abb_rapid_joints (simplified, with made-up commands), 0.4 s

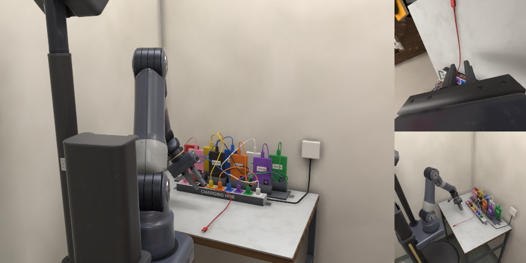R joints -14 27 110 -43 62 40, 400 -53 105, 1 -62 -78, -3 78 -62, 21. Torso joints 494. Base. Camera -804 -391 590, 94 27 -22, 27 -96 -1
MoveAbsJ [-14.0,27.4,109.7,-43.4,61.5,39.7], v10, fine, tool0;
g_MoveTo 20.8;
Set_torso [494.5];
Set_base [0.0,0.0,0.0];

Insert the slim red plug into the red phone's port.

MoveAbsJ [-2.5,32.4,100.2,-25.4,75.6,16.8], v200, fine, tool0;
Set_base [-0.1,-0.1,0.0];
